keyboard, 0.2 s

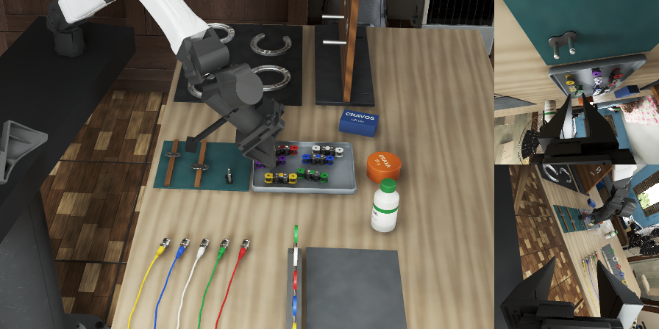R -362 809 1118, 78 52 35, 63 -61 -49, 75. L 43 953 1255, 71 70 2, 4 -6 100, 20. Camera 1004, 0 61 79, 100 0 0

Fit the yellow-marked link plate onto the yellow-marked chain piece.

L> a11 r44 w5 k1 j2 z27
